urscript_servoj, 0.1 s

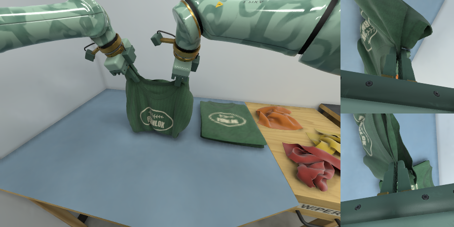R joints 133 -2 -101 61 -104 84 -53, 642 77 1093, 48 19 -86, 87 -1 49, 4. L joints -39 135 68 87 129 -78 -31, 645 238 1096, 48 -21 -85, 87 0 49, 6. Torso joints 213. Base. Head 12 35. Camera 209 18 1263, 80 16 -58, 20 -98 0
servoj([2.3160, -0.0372, -1.7599, 1.0563, -1.8095, 1.4596, -0.9229]) # right
rq_move(245) # right
servoj([-0.6802, 2.3644, 1.1898, 1.5207, 2.2444, -1.3596, -0.5351]) # left
rq_move(241) # left
set_torso([0.213])
set_base([0.000, 0.000, 0.0000])
set_head([0.2010, 0.6183])

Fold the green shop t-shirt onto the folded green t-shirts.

servoj([2.3049, 0.0009, -1.7648, 1.1815, -1.8217, 1.4516, -0.8349]) # right
rq_move(255) # right
servoj([-0.6708, 2.3171, 1.1593, 1.6228, 2.2302, -1.3475, -0.4902]) # left
rq_move(245) # left
set_base([0.000, 0.000, -0.0003])
set_head([0.2030, 0.6199])
